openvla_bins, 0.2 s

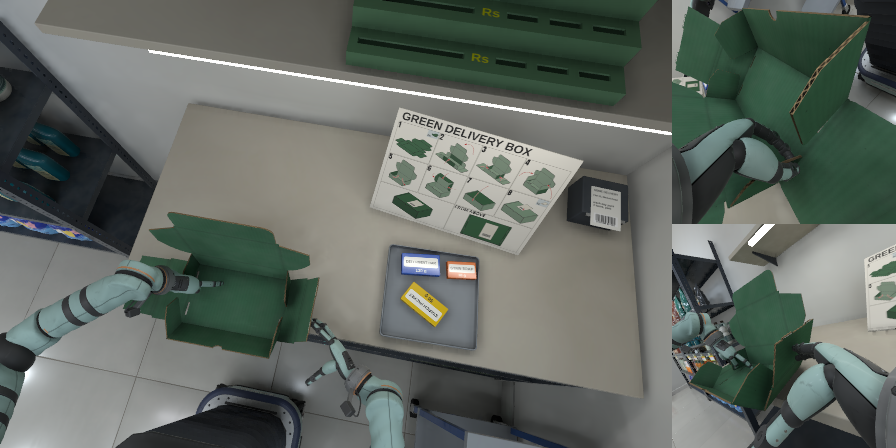R -66 291 881, -92 9 38, 0 -98 22, 81, tips 11 -25 96, 22 111 91, 4 110 99. L -376 149 992, -27 1 96, -95 -18 -27, 35, tips 14 -32 105, 18 -42 100, 3 -118 95. Base. Camera 1861, 1 -34 -94

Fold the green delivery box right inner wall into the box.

119 124 127 140 141 113 255 128 128 128 128 128 128 128 128 128 128 128 128 128 128 128 61 128 128 128 128 128 128 128 128 128 128 128 128
